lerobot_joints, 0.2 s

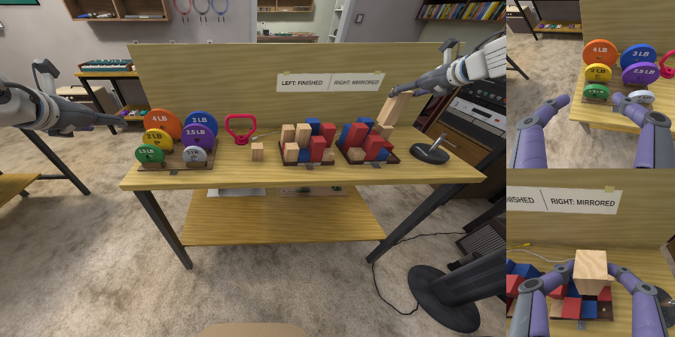R joints 127 43 -120 54 -43 12 -160, 687 -467 231, 81 3 -59, 3 -100 -1, 37, tips 0 -27 146, 0 27 147. L joints 150 49 -120 126 -74 -17 -98, 501 352 221, 79 14 -59, 18 -98 0, 60, tips 0 39 146, 0 -37 147. Torso joints 366. Base. Head 0 41. Camera 122 -1 422, 75 0 -66, 0 -100 0
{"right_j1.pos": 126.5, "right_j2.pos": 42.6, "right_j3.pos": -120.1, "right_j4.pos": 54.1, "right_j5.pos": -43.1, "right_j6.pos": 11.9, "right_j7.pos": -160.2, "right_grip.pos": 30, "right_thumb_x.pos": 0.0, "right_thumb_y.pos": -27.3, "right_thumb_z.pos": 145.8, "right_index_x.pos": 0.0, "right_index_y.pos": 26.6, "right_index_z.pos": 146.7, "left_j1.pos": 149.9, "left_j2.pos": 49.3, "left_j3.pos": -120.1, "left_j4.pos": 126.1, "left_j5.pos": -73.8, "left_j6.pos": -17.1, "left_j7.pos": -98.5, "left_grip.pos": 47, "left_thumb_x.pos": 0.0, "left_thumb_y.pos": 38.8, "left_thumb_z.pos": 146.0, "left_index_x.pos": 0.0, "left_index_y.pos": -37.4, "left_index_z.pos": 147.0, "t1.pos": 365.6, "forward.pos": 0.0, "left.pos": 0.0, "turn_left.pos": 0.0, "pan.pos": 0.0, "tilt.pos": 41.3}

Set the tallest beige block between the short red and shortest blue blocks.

{"right_j1.pos": 126.0, "right_j2.pos": 43.2, "right_j3.pos": -120.2, "right_j4.pos": 55.0, "right_j5.pos": -42.7, "right_j6.pos": 11.3, "right_j7.pos": -160.3, "right_grip.pos": 17, "right_thumb_x.pos": 0.0, "right_thumb_y.pos": -8.3, "right_thumb_z.pos": 139.3, "right_index_x.pos": 0.0, "right_index_y.pos": -0.9, "right_index_z.pos": 135.6, "left_j1.pos": 149.9, "left_j2.pos": 49.3, "left_j3.pos": -120.1, "left_j4.pos": 126.1, "left_j5.pos": -73.8, "left_j6.pos": -17.2, "left_j7.pos": -98.5, "left_grip.pos": 48, "left_thumb_x.pos": 0.0, "left_thumb_y.pos": 38.6, "left_thumb_z.pos": 146.0, "left_index_x.pos": 0.0, "left_index_y.pos": -37.7, "left_index_z.pos": 147.0, "t1.pos": 365.7, "forward.pos": 0.0, "left.pos": 0.0, "turn_left.pos": 0.0, "pan.pos": -0.1, "tilt.pos": 41.3}
